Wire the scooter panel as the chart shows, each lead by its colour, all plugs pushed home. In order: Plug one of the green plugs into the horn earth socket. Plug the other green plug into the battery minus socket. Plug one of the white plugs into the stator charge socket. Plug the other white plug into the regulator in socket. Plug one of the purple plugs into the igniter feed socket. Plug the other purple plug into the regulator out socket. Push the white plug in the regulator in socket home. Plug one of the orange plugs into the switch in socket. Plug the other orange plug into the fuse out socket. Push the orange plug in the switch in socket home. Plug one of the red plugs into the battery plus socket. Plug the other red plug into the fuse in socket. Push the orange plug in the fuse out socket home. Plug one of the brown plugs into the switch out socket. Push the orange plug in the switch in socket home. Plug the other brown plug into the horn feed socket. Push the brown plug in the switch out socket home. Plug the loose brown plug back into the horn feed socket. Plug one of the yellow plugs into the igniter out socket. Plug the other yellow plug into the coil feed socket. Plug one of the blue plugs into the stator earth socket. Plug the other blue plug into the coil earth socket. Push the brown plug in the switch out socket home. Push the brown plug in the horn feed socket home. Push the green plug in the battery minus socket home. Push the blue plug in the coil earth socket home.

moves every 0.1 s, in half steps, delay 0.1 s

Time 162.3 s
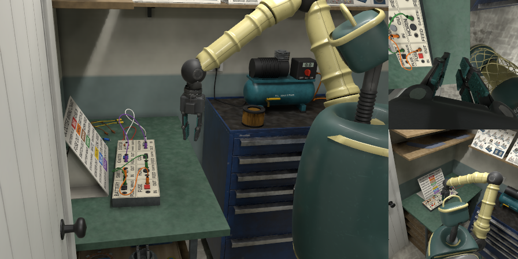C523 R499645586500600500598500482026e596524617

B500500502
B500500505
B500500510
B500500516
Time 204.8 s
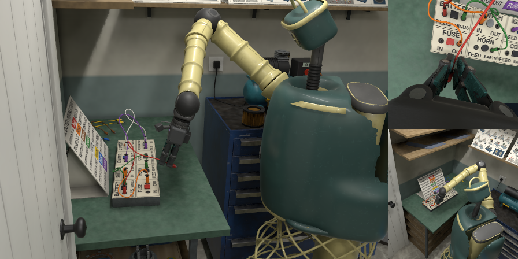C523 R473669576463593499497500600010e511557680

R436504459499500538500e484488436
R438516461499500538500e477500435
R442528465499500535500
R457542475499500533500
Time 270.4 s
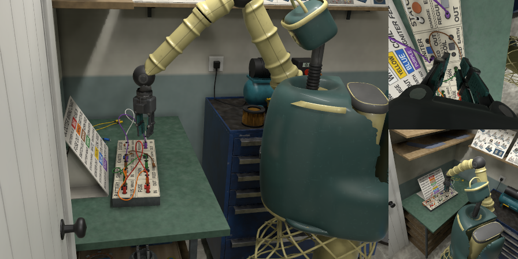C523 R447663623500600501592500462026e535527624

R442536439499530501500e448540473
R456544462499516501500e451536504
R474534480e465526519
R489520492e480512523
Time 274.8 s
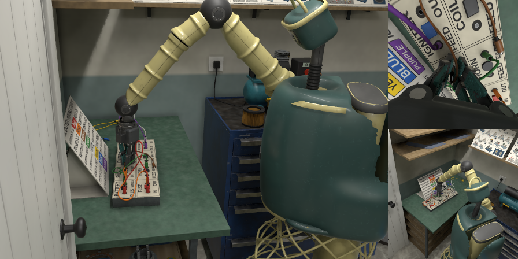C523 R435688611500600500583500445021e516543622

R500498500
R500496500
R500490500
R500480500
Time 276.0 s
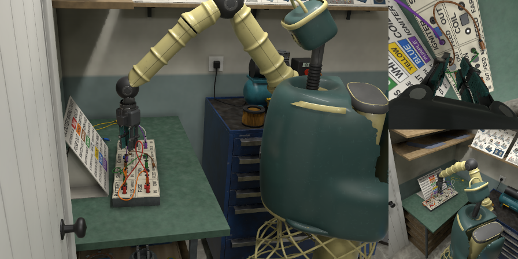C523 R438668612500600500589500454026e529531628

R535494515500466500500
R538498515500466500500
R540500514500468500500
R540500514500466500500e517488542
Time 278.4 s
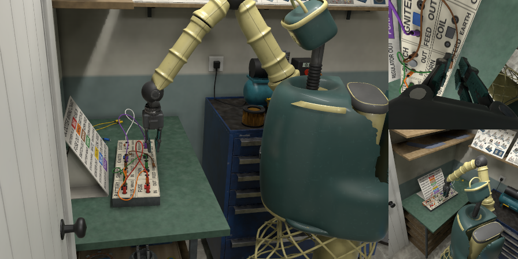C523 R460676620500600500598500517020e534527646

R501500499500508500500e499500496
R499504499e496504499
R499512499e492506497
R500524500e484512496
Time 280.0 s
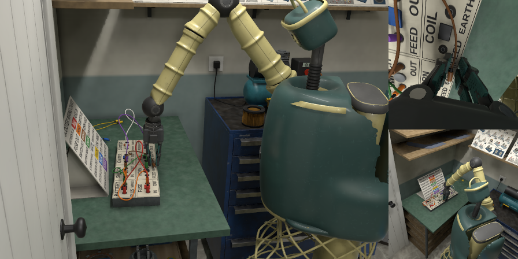C523 R460691620500600500599500512020e524535643

hold
hold
hold
R501498499
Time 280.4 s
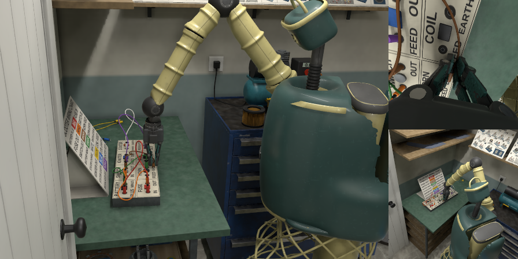C523 R460691621500600500599500511011e524535643

R501486499500500500496
R500468500500500500504
R500446500e533476513
R500434500e541470515
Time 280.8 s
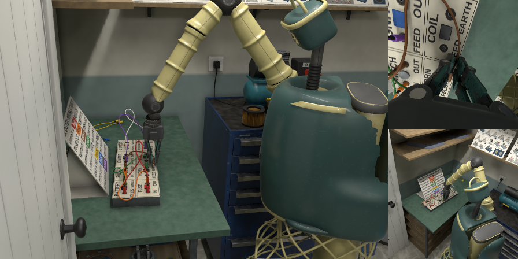C523 R460685620500600500599500511011e529531644

R500444500e534476511
R500466500e521486507
R499484499501498499500e508494503
Re501500501
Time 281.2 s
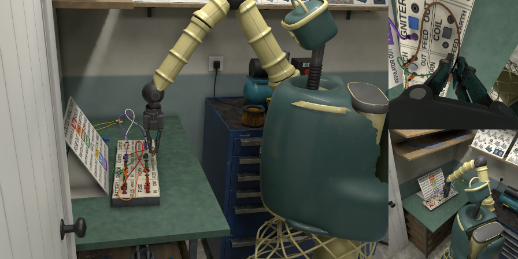C523 R460676621500600500599500512011e534528646

R500500500500500500500
hold
R501500499
Re496504524
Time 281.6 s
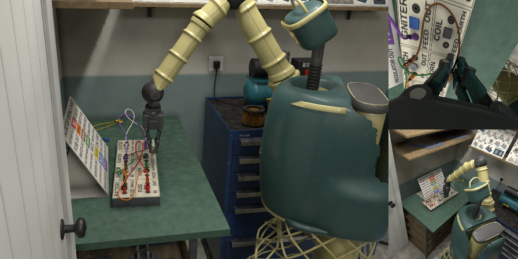C523 R460676621500600500599500512011e534528646

Re493510550
Re492514562
Re489518565
Re490520567
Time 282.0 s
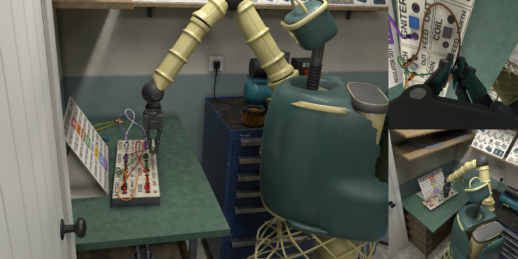C523 R460676621500600500599500512011e532530658

Re489522565
Re488526567
Re489528568
R500498500e490530564
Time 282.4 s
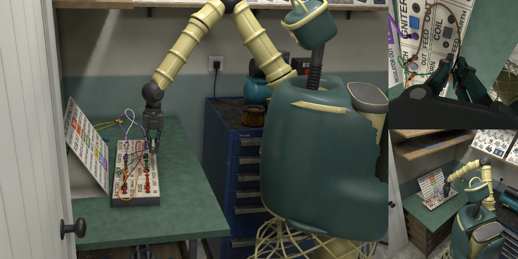C523 R460676620500600500599500512011e530536672

R501492496503494500500e496518538
R503488492504488501500e501502507
R506480486508478503500e507488482
R508470480514468503500e511480469
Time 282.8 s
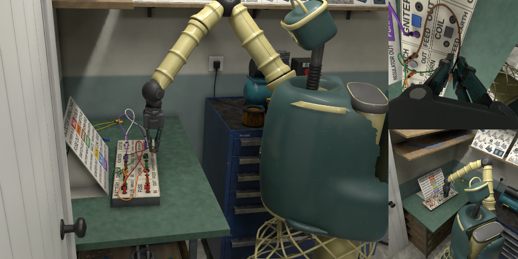C523 R460674619499600503598500521011e530537675

R507468473518462504500e511476460
R504472467518462507500e510478456
R501478465521464510500e505480449
R500486463524466513500e507478431
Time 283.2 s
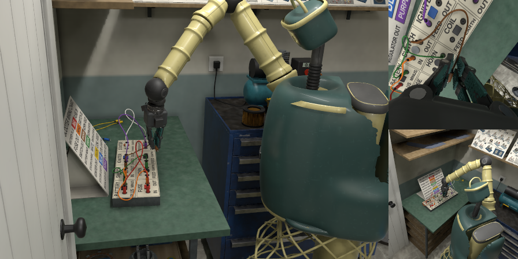C523 R461668613491598516588500547011e532532666

R496492462526468517500e512474408
R494494460524468518500
R493498462523468520500
R493502465524468521500
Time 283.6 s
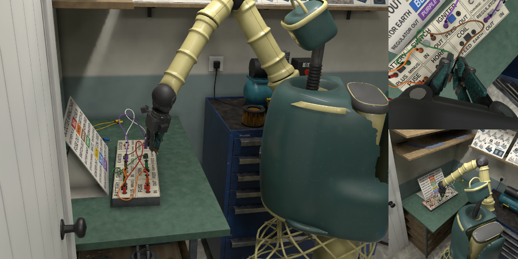C523 R460666605473592530574500567011e535527645

R493506467523468523500e529482383
R491510469520470525500e521492402
R486524475517474525500e498508422
R477540480516476524500e474524438
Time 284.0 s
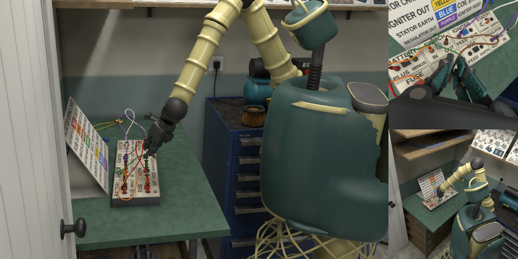C523 R458669598451580535558500581011e539525624

R473552493513484518500e445540476
R472554506507494513500e425550519
R479542513503500508500e434542536
R489524511e456528533
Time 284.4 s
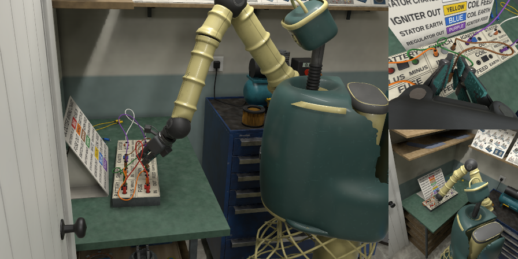C523 R452680598441572536552500585011e526534624

R496508504501500504500e475518528
R499504501e479514527
R499506501e486510517
hold
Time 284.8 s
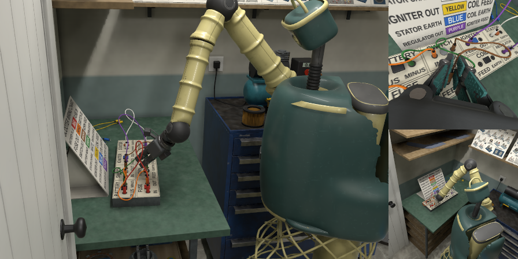C523 R451681599440571537552500585011e521537629

R500500500
R500498500
hold
hold
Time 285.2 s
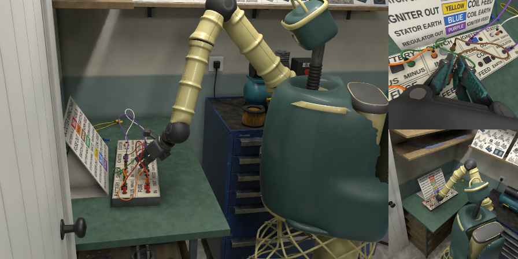C523 R451681599440571537552500585011e521538629

hold
hold
hold
R497510500
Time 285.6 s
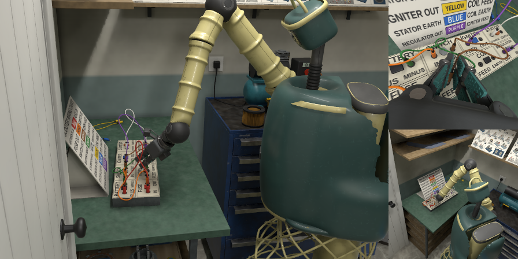C523 R451681599440571537552500585011e521538629

R494520500
R497520500
R501514499
R504508499
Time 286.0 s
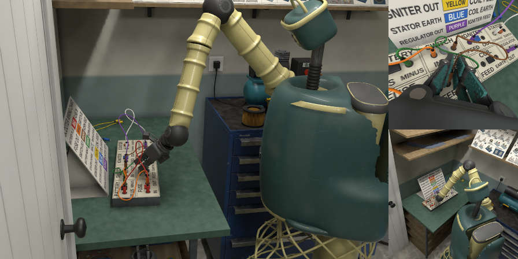C523 R450685599439570537552500585011e519540627

R506508497
R510506493
R514502491
R518500490
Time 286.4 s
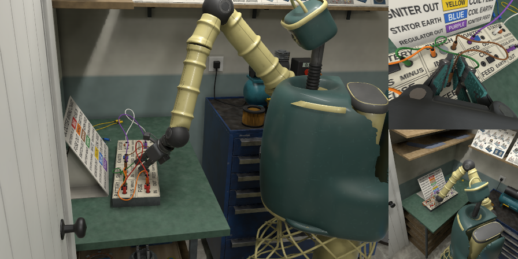C523 R451685599439569538553500585011e519540626

R520500489
R517502489
R516504490
R516504490
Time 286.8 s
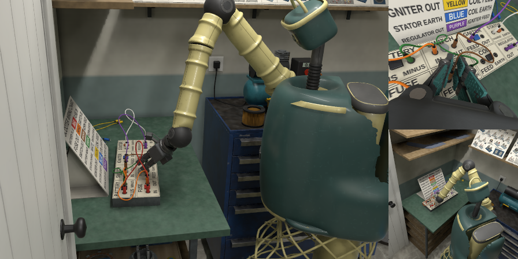C523 R453684597439569538552500585011e520539625

R514506491499500496490
R508510497
R506514497
R504516499
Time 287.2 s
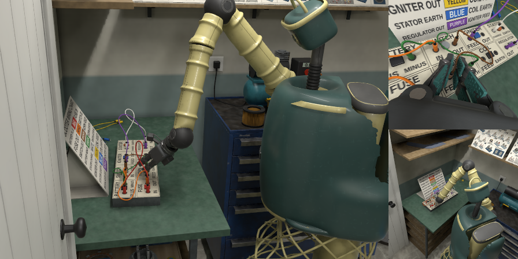C523 R454685596439570538553500585011e520539624

R504516499
R504512499
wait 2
R504512499
hold
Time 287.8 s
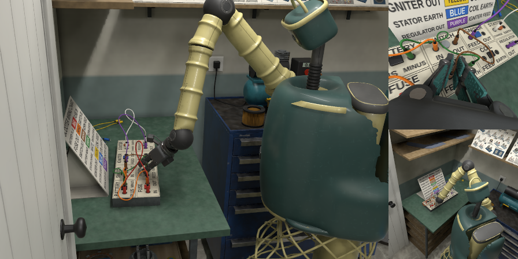C523 R454686596439570538552500585011e519540624

hold
R503508500
R501504499497500497515
R501502499
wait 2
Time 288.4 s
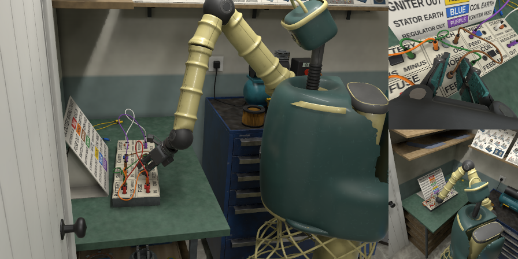C523 R454686596440571537552500585026e519540625

R503498500
R511486494499498496500
R523472486496498493500e520480525
R532458479490500484500e527472552
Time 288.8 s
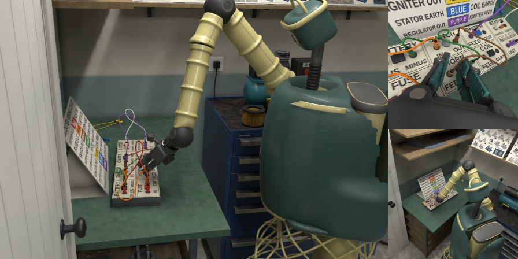C523 R457683595441573535552500586026e521537627

R538448476486500475500e530470581
R542444474482500470500e527476600
R542442474480498469500e522488609
R540440480483486469500e519498620
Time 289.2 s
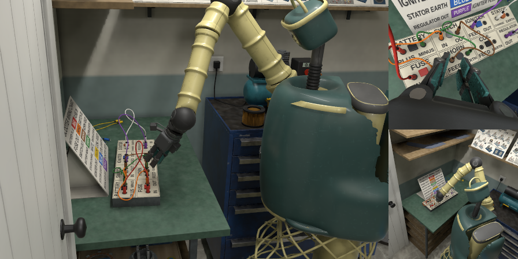C523 R466672590457587526551500586026e527532646

R532442490486472472500e516508626
R525444508489466475500e513520637
R520446523490466476500e512532639
R513454527491468477500
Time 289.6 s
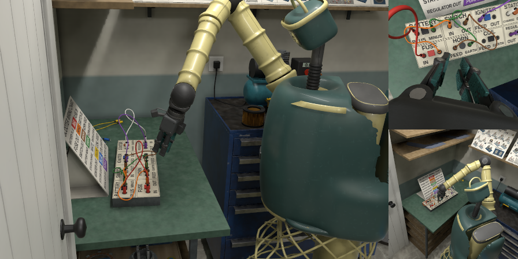C523 R472659590470595510531500595026e531536674

R510462524494474480500
R506474514497484486500
R504486507500492492500
R501494501500496497500
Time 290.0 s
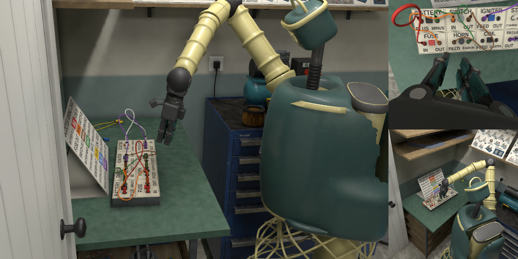C523 R474653594480598504518500598026e532540687

R500496503500498497500
hold
R500500500500500500500
hold
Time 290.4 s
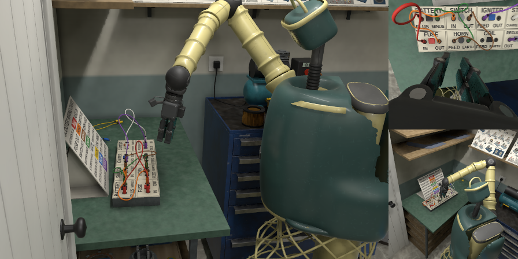C523 R474653595481598503517500599026e532541688

hold
hold
hold
Re507488490
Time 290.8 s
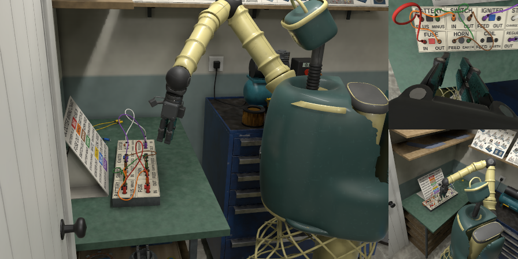C523 R474653595481598503517500599026e532541688

Re527464465
Re541446442
Re545442432
Re544446431
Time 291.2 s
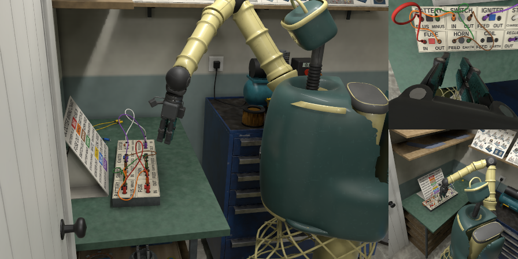C523 R474653594481598503517500599026e539531678

Re544450428
Re542456426
Re541460425
Re538466428
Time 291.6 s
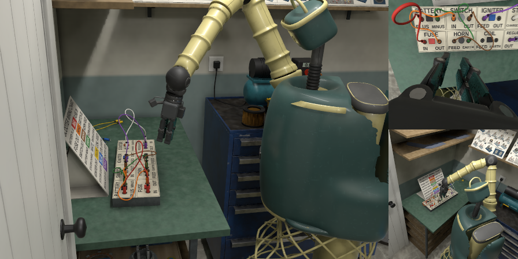C523 R474653594481598503517500599026e548522662

Re538470428
Re535476428
Re534478429
Re529484436
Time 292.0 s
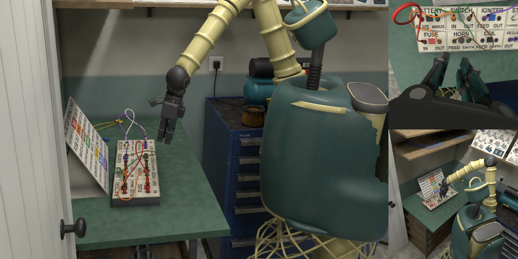C523 R474653594481598503517500599026e556516647

R500500500
hold
hold
hold
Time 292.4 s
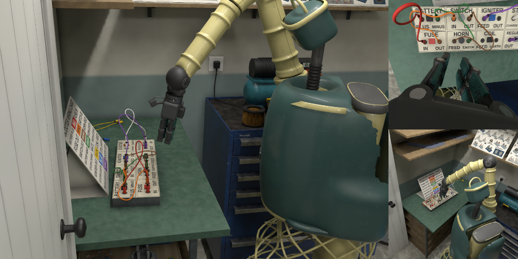C523 R474653595481598503517500599026e558515643

hold
R497500514500498497500
R493504538499494496500
R486506571499490493500
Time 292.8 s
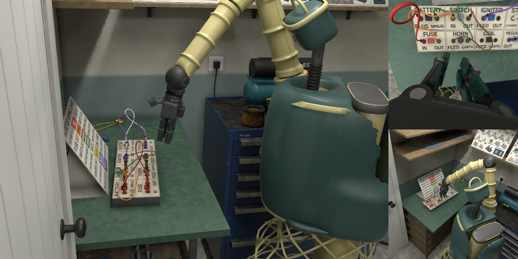C523 R473653598482598503515500599026e557516647

R481510596499486487500
R478510610500482483500
R476512617499480482500
R476512617500480483500e478546619
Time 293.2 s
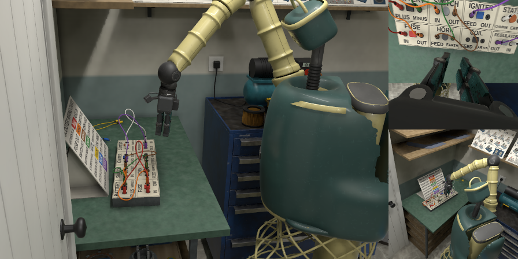C523 R468655621493600500502501600026e551523672

R476512617503480483500e481548605
R476510617503482483500e483548591
R476510617503482483500e486546579
R476512617504480482500e486546568
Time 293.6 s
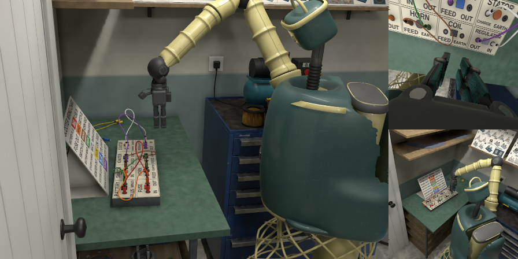C523 R463658646506600500488501599026e548533694

R475512616504480482500e483544557
R469512613506480483500e479542547
R461512613506480486500e473542538
R451514609506480491500e472544534
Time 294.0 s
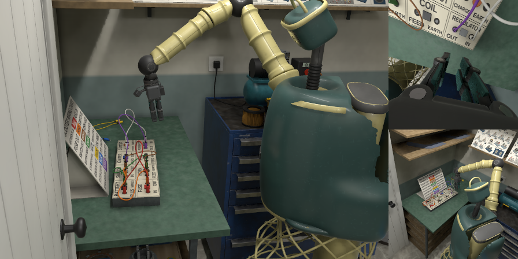C523 R457660671518598504474501596026e544543706

R440512603504478499500
R431512598501478501500
R424512594501478504500
R420514589500478506500e468550524
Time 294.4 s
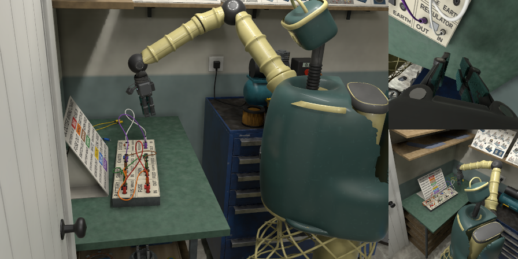C523 R443663693518598507459501591026e538553712

R418514588500478506500e465554524
R418514591500478506500e462556519
R417512589500478506500e459556513
R418512588500478506500e456560510
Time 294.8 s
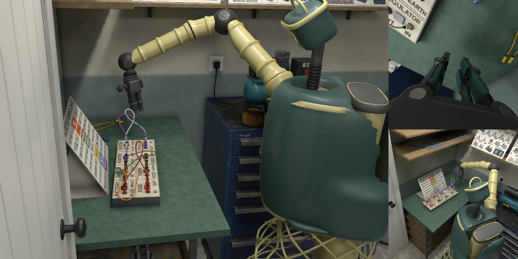C523 R426667713514599508444501583026e529566717

R417512587500478506500
R418518588500478506500
R420526587499478507500
R424540582496482510500
